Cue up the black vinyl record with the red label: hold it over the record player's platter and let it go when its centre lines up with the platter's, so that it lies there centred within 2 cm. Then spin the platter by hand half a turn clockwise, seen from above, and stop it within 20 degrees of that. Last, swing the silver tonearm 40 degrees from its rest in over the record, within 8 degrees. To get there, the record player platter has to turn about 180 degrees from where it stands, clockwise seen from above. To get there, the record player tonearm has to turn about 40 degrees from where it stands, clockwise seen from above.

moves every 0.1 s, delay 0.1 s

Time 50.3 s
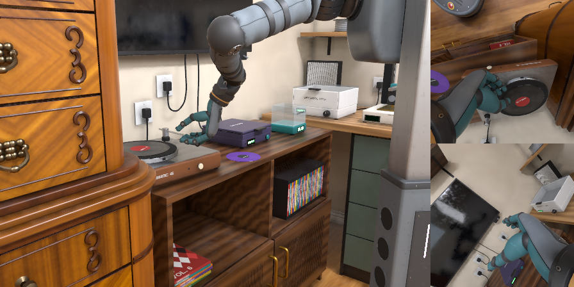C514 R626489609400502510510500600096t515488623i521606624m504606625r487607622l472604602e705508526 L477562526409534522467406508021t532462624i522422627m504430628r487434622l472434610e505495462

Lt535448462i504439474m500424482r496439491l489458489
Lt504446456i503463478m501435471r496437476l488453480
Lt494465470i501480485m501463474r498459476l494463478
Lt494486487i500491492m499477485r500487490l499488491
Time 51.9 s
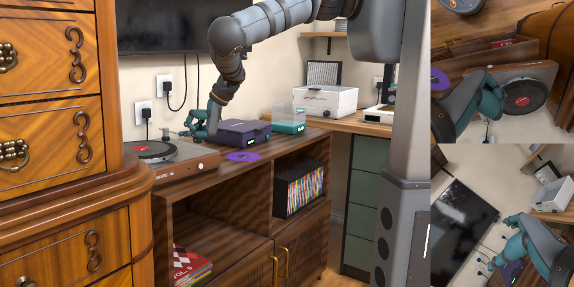C514 R626489609400502510510500600096t515488623i521606624m504606625r487607622l472604602e705508526 L476561527409536519464407503000t522455581i517452625m506456574r490460567l477461560e506496462

L495492508512485493500
L493490511516481491500t499500500
L492490512519479491500
L492490512520478491500
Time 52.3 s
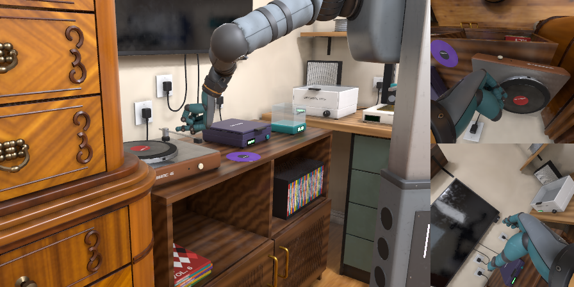C514 R626489609400502510510500600096t515488623i521606624m504606625r487607622l472604602e705508526 L473558531411545503456415471000t521456581i517452625m506456574r490460566l477461560e508501462

L491490512521478491500
L490491512521478492500
L491492511521479493500
L491493511522479493500
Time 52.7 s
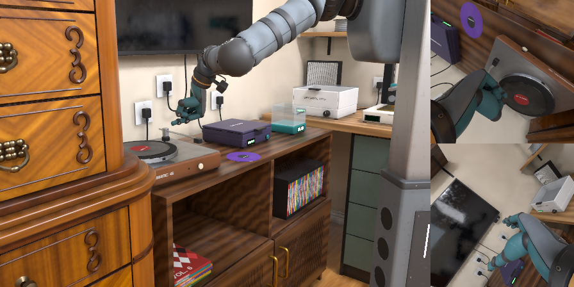C514 R626489609400502510510500600096t515488623i521606624m504606625r487607622l472604602e705508526 L469554536419558491462437432000t521455581i517452625m506456574r490460566l477461560e512508463

L490494510522479493500
L489495510522479494500
L489496510523479494500
L489497510523480494500
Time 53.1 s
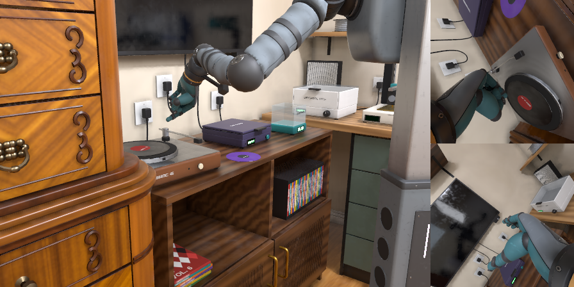C514 R626489609400502510510500600096t515488623i521606624m504606625r487607622l472604602e706508526 L465553541430571488484468407000t521455581i517452625m506456574r490460566l477461560e518517466

L488498509522480494500
L488500509522480493500e518522517
L487501510522480493500
L486502509522480492500
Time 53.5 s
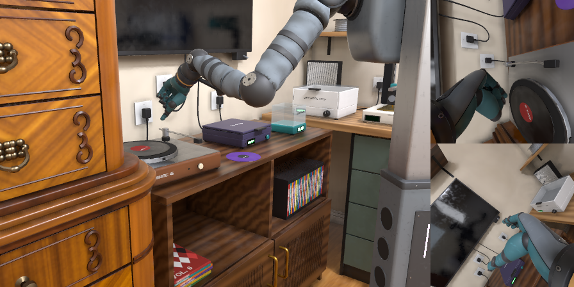C514 R626489609400502510510500600096t515488623i521606624m504606625r487607622l472604602e706508526 L459553546442581494513502401000t521455581i517452625m506456574r490460566l477461560e525526473

L485503509522480491500
L484505509521479491500
L484506509520479490500
L483506509520479490500
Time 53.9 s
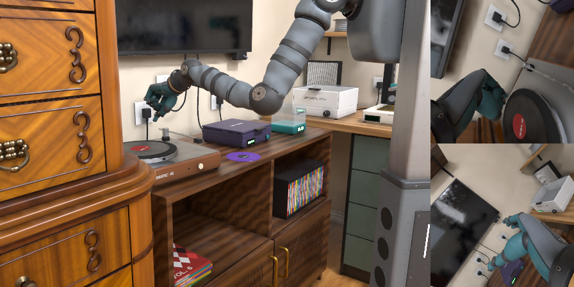C514 R626489609400502510510500600096t515488623i521606624m504606625r487607622l472604602e706508526 L453556551456590505546527415000t521455581i517452625m506456574r490460566l477461560e531532484

L481507508519479490500
L483507507516481490500
L486506507513484492500
L489504504509488494500
